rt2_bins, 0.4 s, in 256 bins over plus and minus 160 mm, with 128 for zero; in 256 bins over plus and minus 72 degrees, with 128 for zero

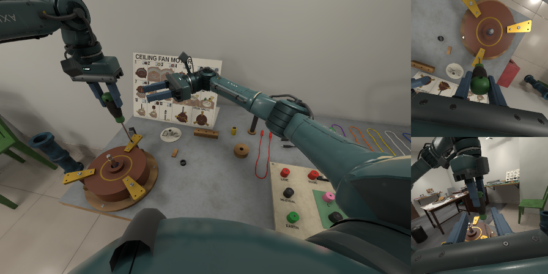R 578 5 253, -14 99 0, 99 14 1, 48. L 562 113 252, 0 1 -100, 37 93 1, 32. Base. Head -18 46. Camera 105 -26 506, 66 -22 -72, -32 -95 0

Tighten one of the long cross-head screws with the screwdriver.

0 128 128 128 128 128 128 143 130 127 128 128 128 37 254 128 128 128 128 128
